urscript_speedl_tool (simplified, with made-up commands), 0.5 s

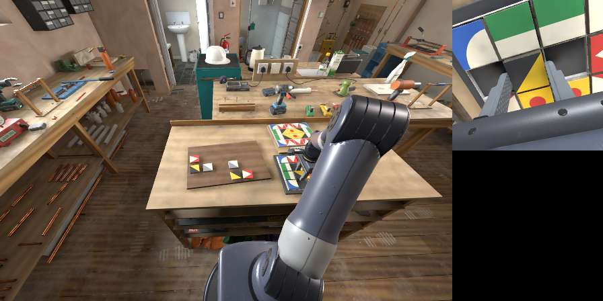R 366 640 450, 0 100 1, -5 -1 100, 47. Base. Camera 674, 0 72 69, 100 0 0

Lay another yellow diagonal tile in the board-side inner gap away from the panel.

speedl(in_tool([-0.001, 0.000, 0.003, 0.00, 0.00, 0.02]), a=5)
rq_move(121)
set_base([0.000, 0.000, 0.000])
